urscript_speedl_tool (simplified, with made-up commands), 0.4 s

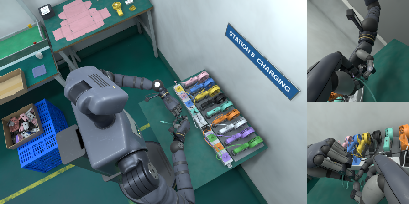R -3 1130 454, -38 55 75, 88 -3 47, 4, tips 18 33 107, 18 59 108, 7 45 63, -10 43 56, -22 42 51. L -8 1110 458, 39 81 -43, -38 57 73, 0, tips 15 -39 124, 16 -56 126, 6 -44 71, -10 -40 63, -21 -39 57. Base. Camera 1224, -12 88 45, 99 14 0

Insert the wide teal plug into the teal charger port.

right: speedl(in_tool([0.000, 0.000, 0.000, 0.00, 0.00, 0.00]), a=5)
right: rq_move(229)
right: set_thumb([0.000, -0.037, 0.013])
right: set_index([-0.009, 0.037, 0.016])
right: set_middle([0.000, 0.000, 0.000])
right: set_ring([0.000, 0.000, 0.000])
right: set_little([0.000, 0.000, 0.000])
left: speedl(in_tool([0.000, 0.000, 0.000, 0.00, 0.00, 0.00]), a=5)
left: rq_move(255)
left: set_thumb([0.000, 0.000, 0.000])
left: set_index([0.000, 0.000, 0.000])
left: set_middle([0.000, 0.000, -0.007])
left: set_ring([0.000, 0.000, -0.009])
left: set_little([0.000, 0.000, -0.006])
set_base([0.000, 0.000, 0.000])
